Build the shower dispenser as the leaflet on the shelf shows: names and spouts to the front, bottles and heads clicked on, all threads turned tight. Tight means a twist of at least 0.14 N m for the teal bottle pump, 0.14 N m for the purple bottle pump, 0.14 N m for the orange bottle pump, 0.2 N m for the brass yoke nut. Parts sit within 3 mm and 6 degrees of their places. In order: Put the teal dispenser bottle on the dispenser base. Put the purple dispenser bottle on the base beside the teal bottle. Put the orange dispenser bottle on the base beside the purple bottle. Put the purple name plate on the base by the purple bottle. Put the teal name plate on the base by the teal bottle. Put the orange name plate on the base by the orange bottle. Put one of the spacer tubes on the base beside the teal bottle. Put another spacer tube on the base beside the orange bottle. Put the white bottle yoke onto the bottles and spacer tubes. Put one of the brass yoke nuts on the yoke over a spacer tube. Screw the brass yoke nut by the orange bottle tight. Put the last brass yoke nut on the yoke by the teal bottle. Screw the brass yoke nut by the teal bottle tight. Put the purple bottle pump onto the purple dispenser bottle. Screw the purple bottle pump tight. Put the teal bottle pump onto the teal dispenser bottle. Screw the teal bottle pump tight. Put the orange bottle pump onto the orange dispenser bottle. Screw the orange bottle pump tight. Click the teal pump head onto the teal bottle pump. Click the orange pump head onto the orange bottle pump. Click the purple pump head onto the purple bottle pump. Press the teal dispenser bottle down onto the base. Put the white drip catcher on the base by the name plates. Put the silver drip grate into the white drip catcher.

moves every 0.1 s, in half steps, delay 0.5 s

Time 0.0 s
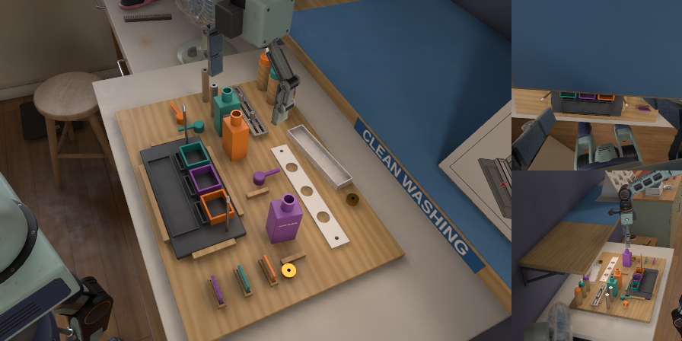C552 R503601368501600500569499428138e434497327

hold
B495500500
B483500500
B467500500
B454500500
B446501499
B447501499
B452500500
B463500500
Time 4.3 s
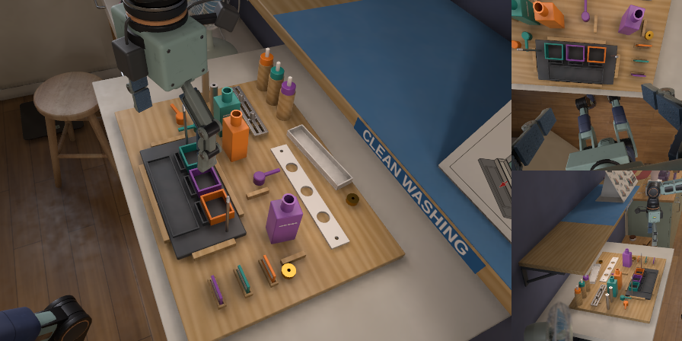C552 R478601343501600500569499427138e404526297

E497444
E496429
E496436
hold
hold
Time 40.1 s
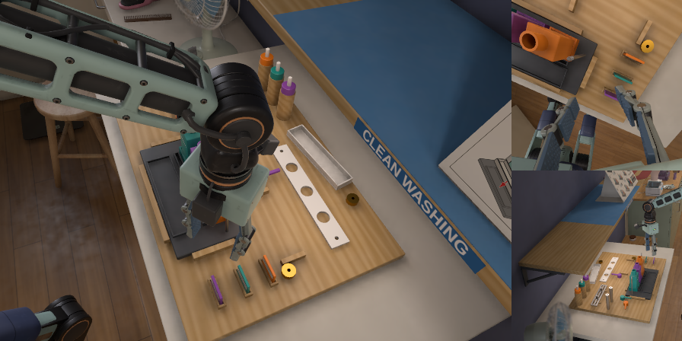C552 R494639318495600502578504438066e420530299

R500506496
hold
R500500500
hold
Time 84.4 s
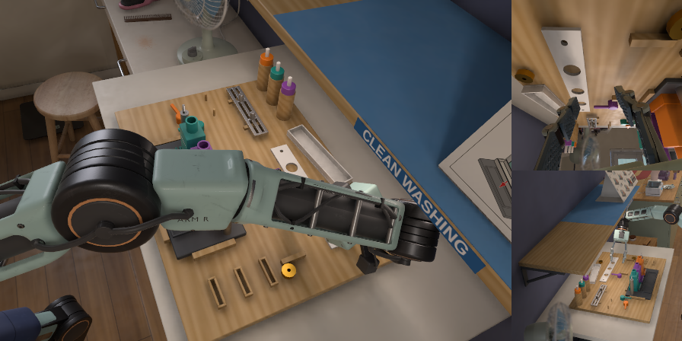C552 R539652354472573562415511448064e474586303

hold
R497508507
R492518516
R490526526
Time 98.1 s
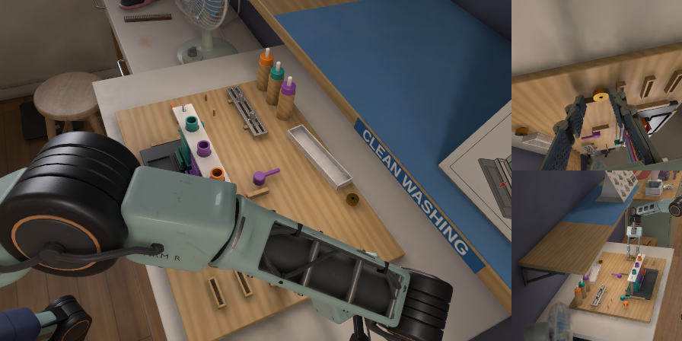C552 R530658320476582551409500458041e467567293

R500500500500500500476
hold
hold
hold
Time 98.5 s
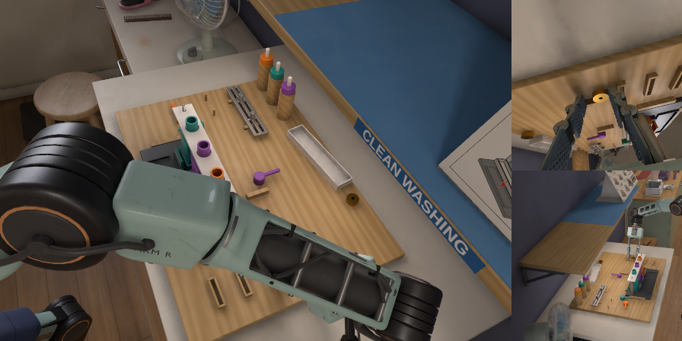C552 R530659320476582551409499458041e467567293

hold
hold
R500498500
R500488500
R496478500501498498500
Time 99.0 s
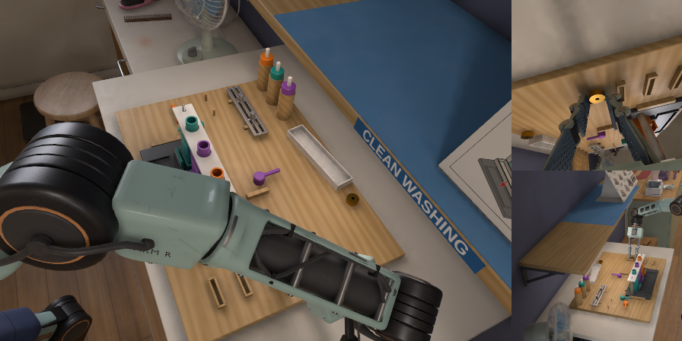C552 R530659320476582551409499458026e467567293

R478470494501486498500
R454466489500472500500
R427466481499458502500
R406466475500444500500
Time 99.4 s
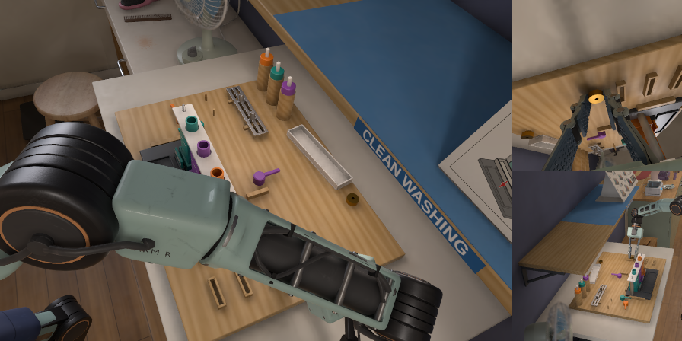C552 R530658320476582551409499458025e467566293

R393464474500434500500
R388464474499428502500
R394464476499424502500
R403464481499424502500
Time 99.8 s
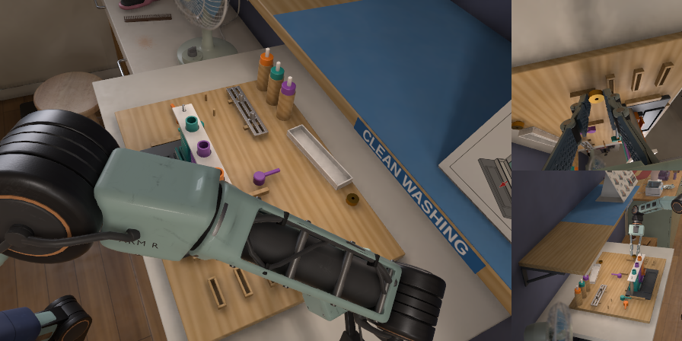C552 R523652318470583548416500446025e463560294

R416466487497424501500
R431466496497424501500
R453468506499424502500
R473470516499424502500
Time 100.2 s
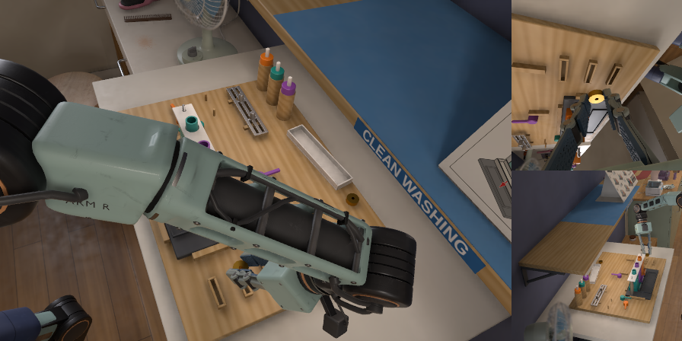C552 R501644313451583528451501413025e453550297

R488474525499424502500
R499476530497426501500
R505478531498428499500
R508478535500426500500
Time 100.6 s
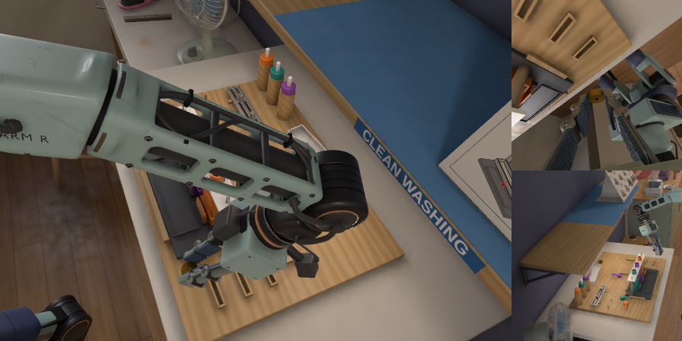C552 R484637311445583497505500400025e443543302

R512480536500426500500
R517482539500426500500
R521484541500428500500
R522484542500428500500
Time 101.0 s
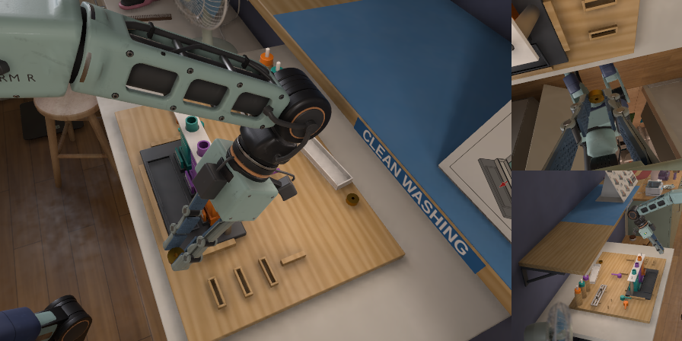C552 R482630317457582463564499423025e438541308

R525484545500426500500
R529488547500428500500
R536492550501434498500
R537498548501444498500
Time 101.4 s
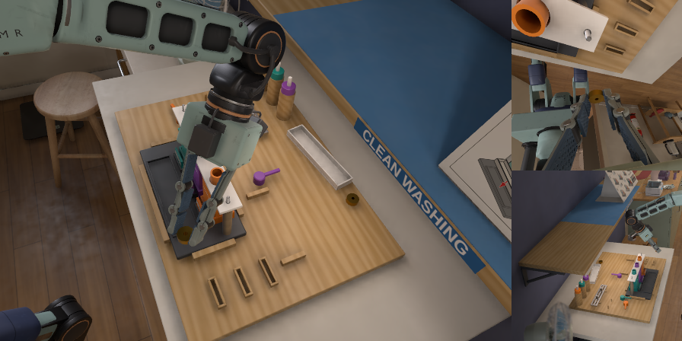C552 R486626326483582446595499469025e432540313

R531502537500462500500
R521504525500478500500
R513502510
hold
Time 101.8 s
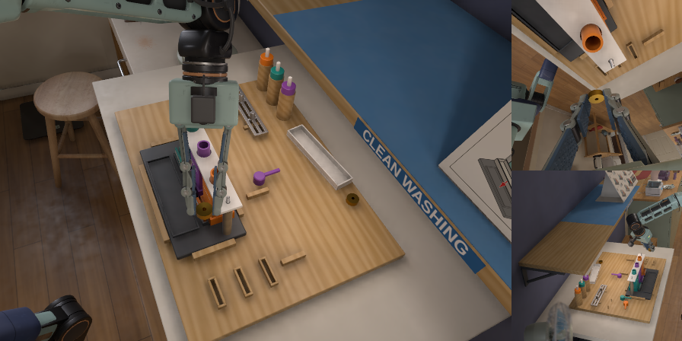C552 R491624335510582443599499517025e427537314

R500500500
R498500499500500500500
hold
R500504500
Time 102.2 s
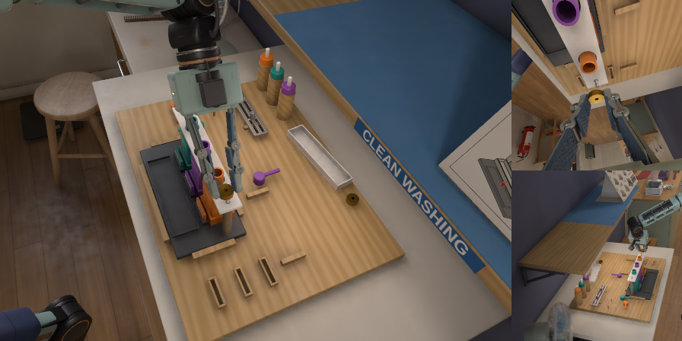C552 R497624342524582448591499541025e427538316

R501510498
R501512498
R500510500
R500510500
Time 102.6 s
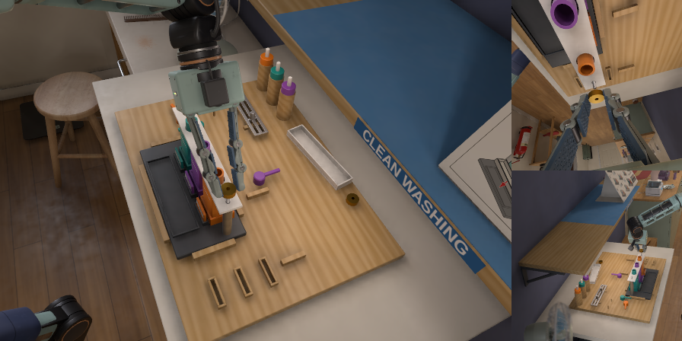C552 R497624342524582448591499541025e427538315

R500512500
R500512500
R500512500
R500510500
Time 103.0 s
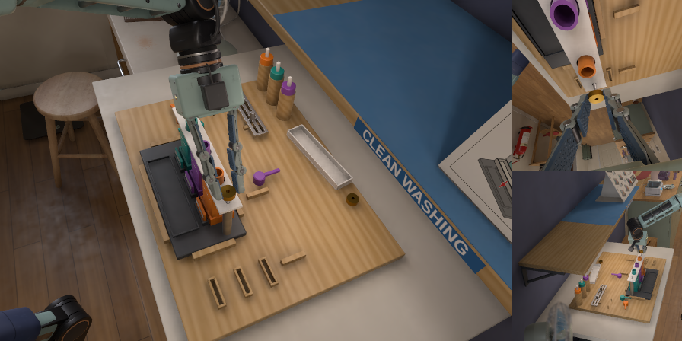C552 R498626342524582448591499541025e428538316

R500506500
R500500500
hold
hold
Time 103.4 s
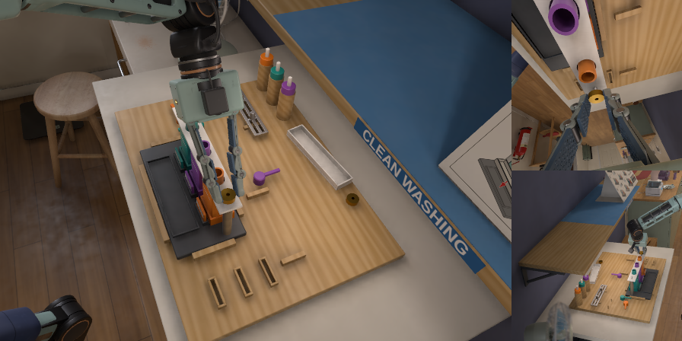C552 R498628342524582448591499541025e428539316

hold
hold
hold
R500500500500500500510
R500500500500500500508
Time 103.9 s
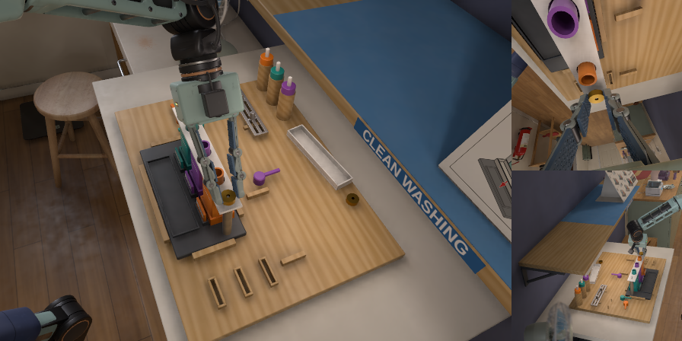C552 R498629342524582448591499541025e428539317

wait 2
R499500497504492502500
R500500496515466509500
R498498495527442517500
R499498493532432526500
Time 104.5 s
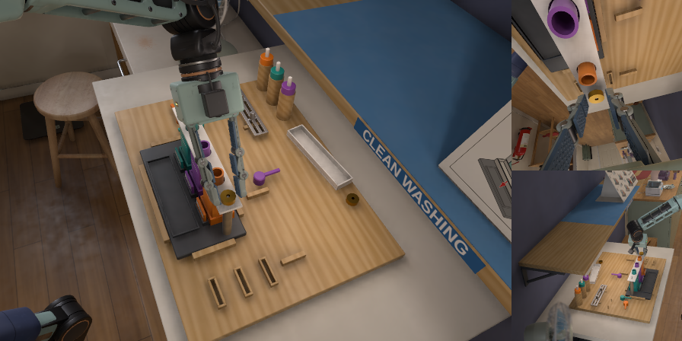C552 R498629342524582448591499541033e428539317

R503500495532430535500
R504500495530432540500
R504500497522432542500
R504500500514430535500
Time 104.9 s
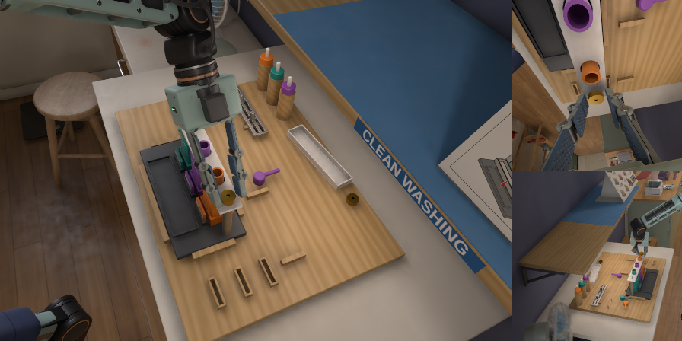C552 R497629341529590467575500566033e423533308

R504502500509438528500
R503502499504466515500
hold
R498500499500498500500
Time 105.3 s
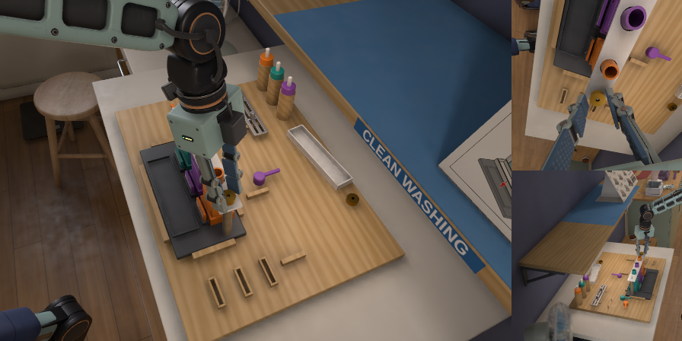C552 R498629340513599494538501592033e422531296

hold
hold
R500500500500516500483
R500500500500536500500
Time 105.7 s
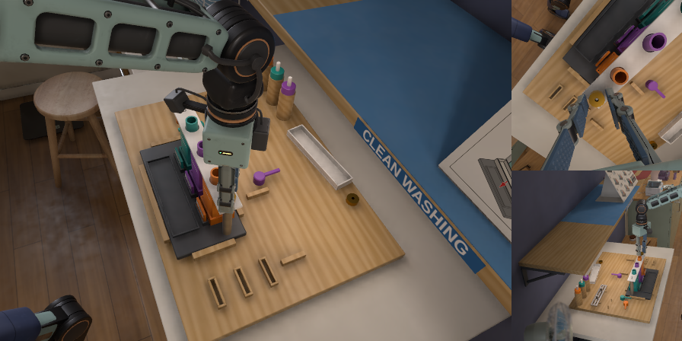C552 R498629340501600499511500599033e428533294

R500500500500568500500
R501500498498598499500
R501500498498612499500
R501500498500616500500
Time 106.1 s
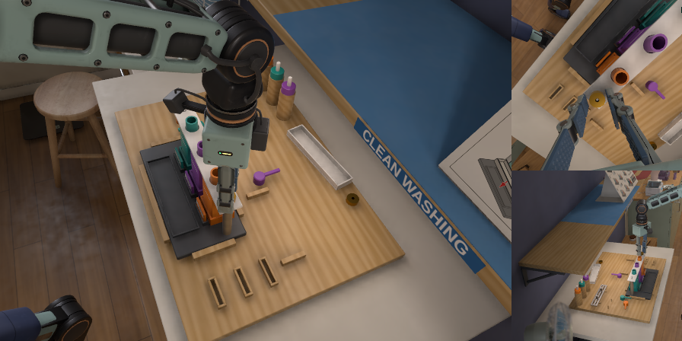C552 R498629340501600500519500598029e428533294

R501500498500616500500
R501500498500618500500
R501500498500616500500
R499500497500614500500
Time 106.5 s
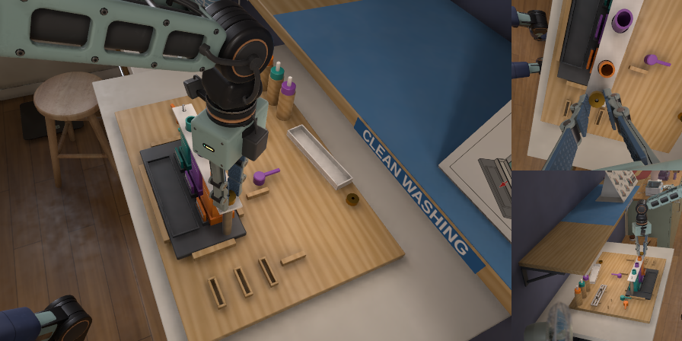C552 R498629340501600500579500561026e427532296

R499500497500616500500
R499500497499616502500
R498500499499616502500
R498500499500616500500
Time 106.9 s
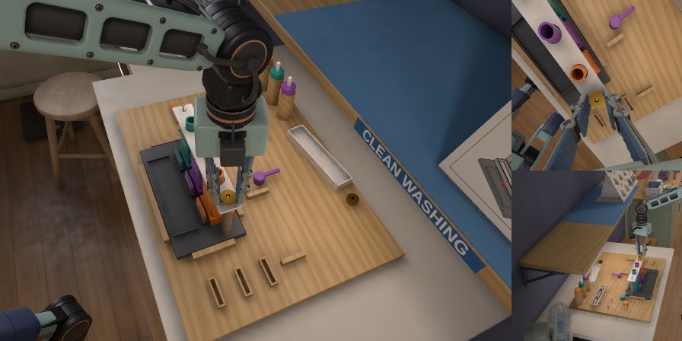C552 R498629340501600500599499490025e425532299

R498500499500616500500
R498500499500614500500
R498500499500616500500
R498500499500616500500
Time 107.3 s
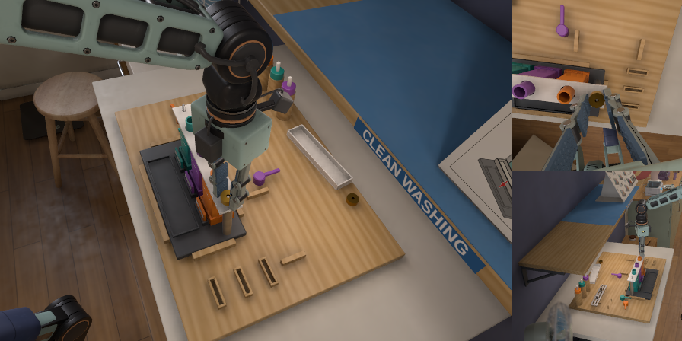C552 R499629340501600500546499411025e424532302

R498500499500614500500
R500500500500616500500
R500500500500614500500
R500500500500618500500
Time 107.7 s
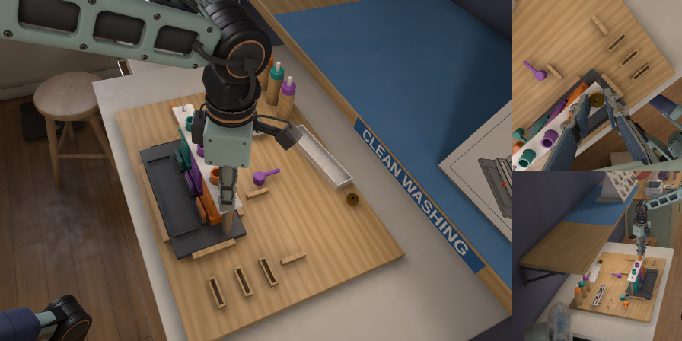C552 R498629340501600499472500404025e422532305

R500500500500616500500
R500500500500614500500
R500500500500616500500
R500500500501612498500
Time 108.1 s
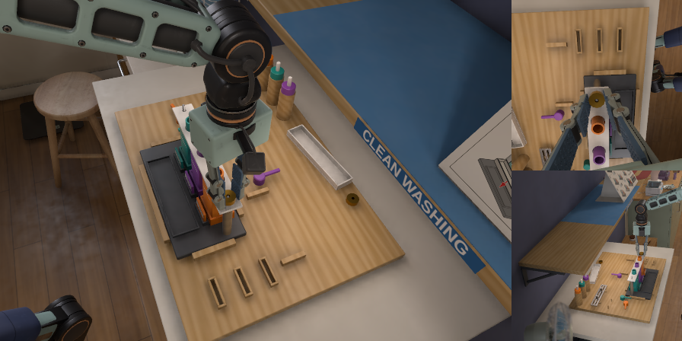C552 R498630340501600499405500469025e421533308

R500500500501598498500
R500500500500578500500
R500500500500546500500
hold
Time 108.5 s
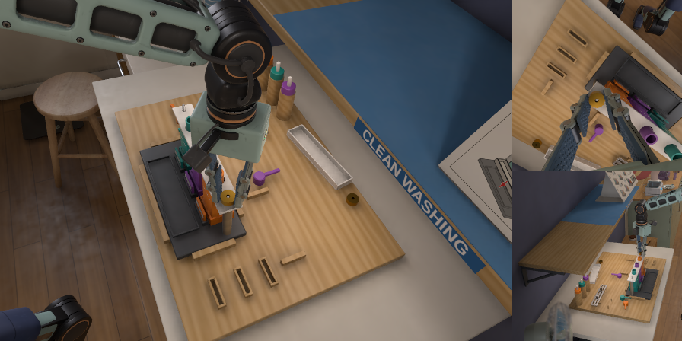C552 R498630340500600499415501552025e420533311

hold
hold
R500500500500482500510
R500500500500458500508
